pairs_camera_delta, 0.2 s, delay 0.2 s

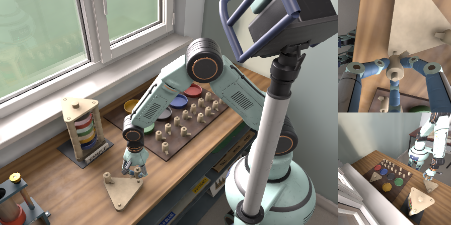R -126 240 1165, -1 74 67, -63 -53 57, 23, tips 0 -18 146, 17 10 146, -18 10 146. Base. Camera 1041, 2 -75 -66

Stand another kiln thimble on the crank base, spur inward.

position x=+1 y=+23 z=+20 rotation rx=-0.3 ry=-1.5 rz=-1.8 grip=-15 thumb thumb_x=+0 thumb_y=+21 thumb_z=-12 index index_x=-26 index_y=-16 index_z=-18 middle middle_x=+28 middle_y=-14 middle_z=-18 | base forward=+0 left=+0 turn_left=+0.0
